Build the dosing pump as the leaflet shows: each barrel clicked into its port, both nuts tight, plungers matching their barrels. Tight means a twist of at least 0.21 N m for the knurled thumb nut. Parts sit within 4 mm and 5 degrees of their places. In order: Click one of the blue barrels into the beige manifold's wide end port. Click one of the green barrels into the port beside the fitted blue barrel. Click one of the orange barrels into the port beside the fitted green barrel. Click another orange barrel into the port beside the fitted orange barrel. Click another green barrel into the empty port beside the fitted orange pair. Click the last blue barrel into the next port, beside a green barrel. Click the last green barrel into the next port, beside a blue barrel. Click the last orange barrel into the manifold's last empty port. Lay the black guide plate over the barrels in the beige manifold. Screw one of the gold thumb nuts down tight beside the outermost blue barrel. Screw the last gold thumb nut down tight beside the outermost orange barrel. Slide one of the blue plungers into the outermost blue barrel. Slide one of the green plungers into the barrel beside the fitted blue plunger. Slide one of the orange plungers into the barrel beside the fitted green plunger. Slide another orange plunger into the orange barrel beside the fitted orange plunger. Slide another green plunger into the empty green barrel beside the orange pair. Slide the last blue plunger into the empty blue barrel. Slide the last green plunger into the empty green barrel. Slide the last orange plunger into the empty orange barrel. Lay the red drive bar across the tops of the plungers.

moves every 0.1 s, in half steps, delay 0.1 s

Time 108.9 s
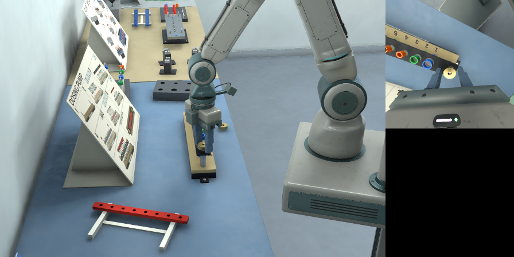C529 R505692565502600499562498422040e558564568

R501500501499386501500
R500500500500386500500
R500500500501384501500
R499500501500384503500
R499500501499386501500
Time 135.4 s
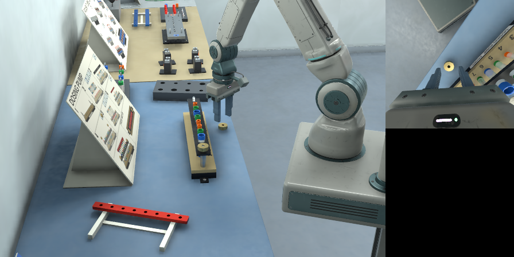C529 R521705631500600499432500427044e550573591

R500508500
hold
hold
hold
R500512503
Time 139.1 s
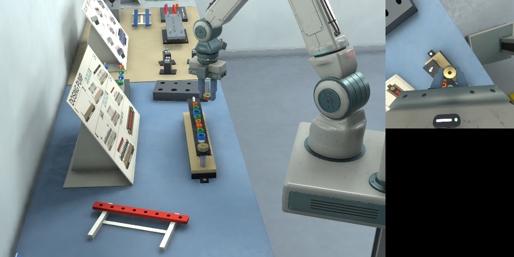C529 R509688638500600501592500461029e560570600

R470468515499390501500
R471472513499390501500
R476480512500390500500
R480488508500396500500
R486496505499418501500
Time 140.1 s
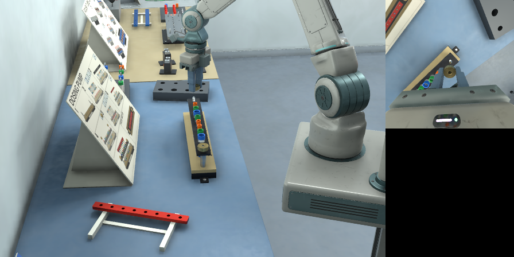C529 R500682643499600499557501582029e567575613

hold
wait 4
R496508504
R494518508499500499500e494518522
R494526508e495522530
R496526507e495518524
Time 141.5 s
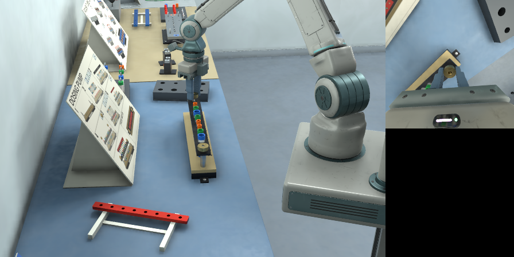C529 R498691645499600499557501582029e564580620

R500502500501548499500
R500500500501578499500
R501498501500602497500
R501498501500614497500
R501498501503616497500
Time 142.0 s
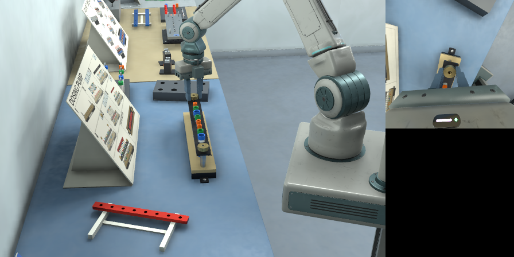C529 R498691644500600499595500530029e561579616

R501498501503616497500
R501498501502616496500
R501498501502616496500
R503498503502614496500
R503496503500614497500
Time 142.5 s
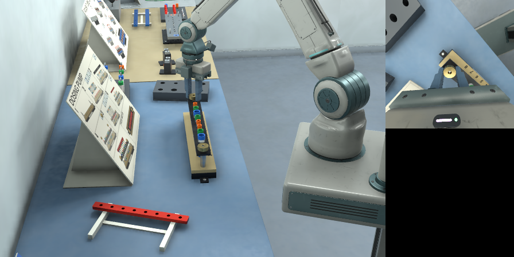C529 R498692644500600499572499430028e554577608

R503496503500616497500
R504496502500616497500
R504496502500616497500
R504496502500616497500
R503496503500614497500
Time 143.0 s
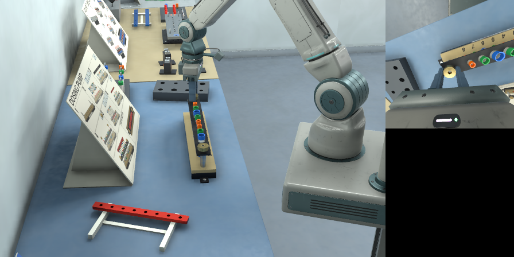C529 R498692644500600498473498404028e548577601

R503494503500614497500
R503494503501616499500
R503494503501616499500
R503494503501616499500
R503494503501616499500
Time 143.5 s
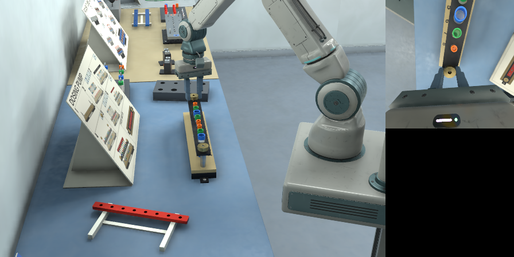C529 R498692644500600497402499478028e543578594

R503492503503616497500
R501492504503614497500
R501492504501614499500
R501492504503616500500
R501492504503616500500
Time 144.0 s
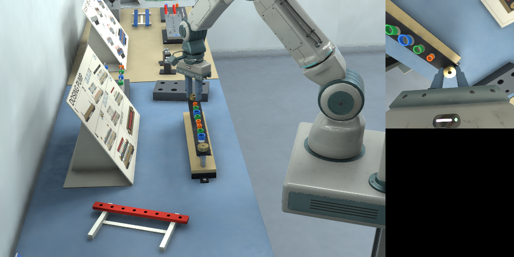C529 R498692644499600497434502575028e536581587

R501490504501616499500
R501490504501616499500
R500490506503614500500
R500490506503610500500e466526461
R500488506503592500500e469526464
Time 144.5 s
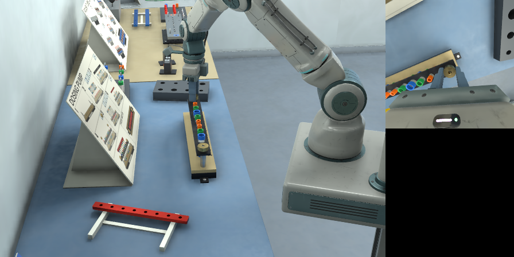C529 R498693644499600498534502594028e529585579

R500488506504568499500
R500488506503536500500
R500488506503512500500
hold
hold
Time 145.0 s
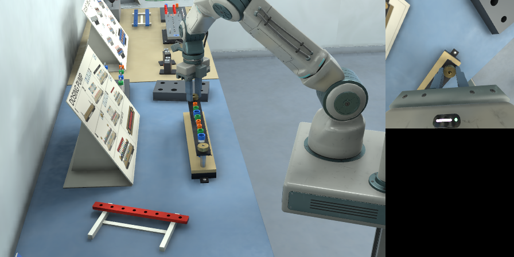C529 R498693644500600498570501572028e523590573

R500488503501476501512
R500488500501448501500
R500496497500418500500
R499504499499396499500
R500502500499386499500
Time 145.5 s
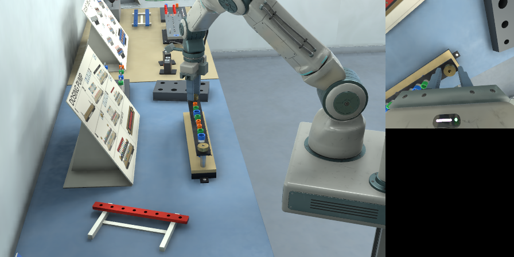C529 R498691644500600499532501595040e527586575

R503502500500384500500
R501502499499384501500
R500500500497384500500
R499500501499386499500
R500500500500386500500
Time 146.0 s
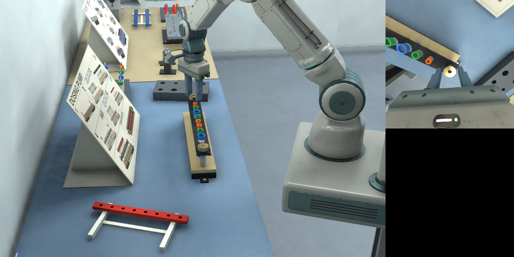C529 R498691644500600498431501572040e534581584

R500500500499384501500
R500500500499384501500
R500502500497386500500
R501500499499386499500
R500500500499384501500
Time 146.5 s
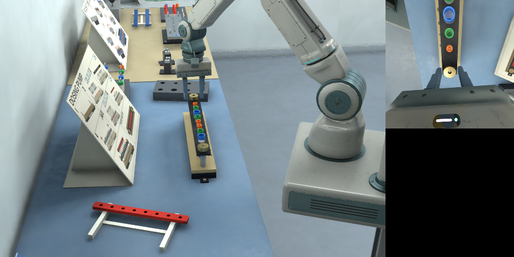C529 R498692644501600497403500474040e541578592

R501500499499384501500
R500502500499386501500
R500500500499386501500
R500500500500384500500e516498520
R500500500500384500500
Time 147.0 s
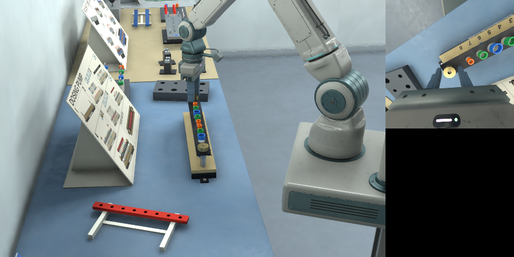C529 R498691644501600498477498403040e547577600

R500500500499386501500
R501500501499386501500
R503500500499384501500
R500502497499384501500
R500502500499386501500
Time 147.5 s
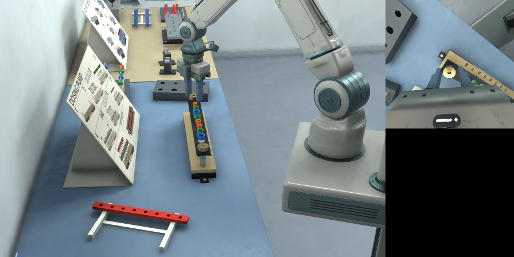C529 R498691644501600499575498434040e553577606

R500500500499386501500
R500500500499386501500
R500500500500384503500
R499502501500384503500
R500500500499388501500
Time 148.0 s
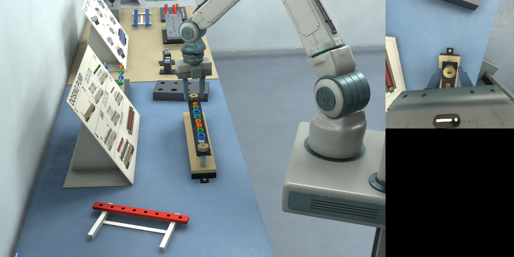C529 R498691645500600499594500534040e559579614

R500500500499410501500e516508520
R500500500499434501500
R499500499499464501500e512506516
R500500500500492500480
R501500501500524500500
